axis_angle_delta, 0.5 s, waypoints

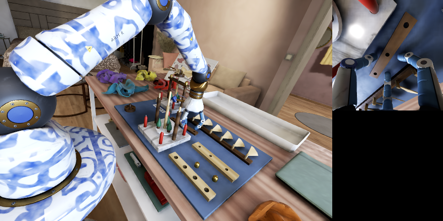R 597 86 26, 0 0 -100, 98 19 0, 53, tips 0 -35 146, 30 17 146, -30 17 146. Base. Camera 129 -324 408, 54 70 -47, 82 -55 14

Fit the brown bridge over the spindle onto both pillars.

position: 0.0 0.0 -0.1; rotation: 0.56 -0.83 0.04 0.4; gripper: 4.5; thumb: 0.0 0.4 0.0; index: -0.4 -0.2 0.0; middle: 0.4 -0.2 0.0
base: 0.0 0.0 0.0
